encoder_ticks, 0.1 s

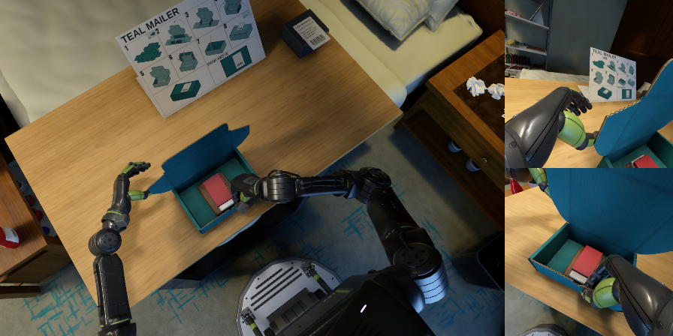R joints 42 27 -51 117 38 -87 68, 436 -23 59, -17 34 -92, 99 6 -16, 0, tips 15 38 124, 17 50 124, 5 51 123, -13 50 122, -27 50 110. L joints 50 40 -48 75 110 -33 5, 630 140 123, 6 -85 -53, -97 7 -22, 47, tips 15 -16 124, 21 -78 125, 4 -78 125, -13 -79 121, -27 -81 109. Torso joints 359. Base. Camera 225 81 1125, 25 -18 -95, -58 -81 1
2527,2353,1472,3379,2477,1054,2818,0,15,38,124,17,50,124,5,51,123,-13,50,122,-27,50,110,2616,2509,1498,2897,3294,1674,2099,47,15,-16,124,21,-78,125,4,-78,125,-13,-79,121,-27,-81,109,359,0,0,2048

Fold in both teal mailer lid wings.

2518,2354,1466,3369,2469,1063,2815,0,18,67,111,20,35,117,5,47,121,-11,43,119,-27,49,110,2583,2555,1502,2967,3288,1695,2125,47,15,-15,124,21,-78,125,4,-78,125,-13,-79,122,-27,-80,109,358,0,0,2048
